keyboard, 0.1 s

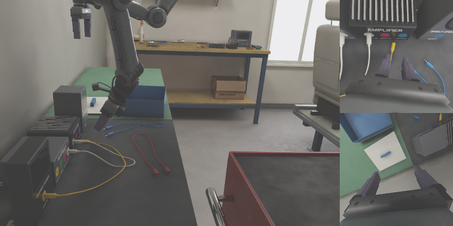R -394 136 1404, 0 100 0, -20 0 -98, 94. L -251 439 1063, -52 86 5, 10 0 99, 32. Base. Camera 511, 1 33 94, 100 -4 0

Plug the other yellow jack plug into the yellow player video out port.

L> a4 f2 s4
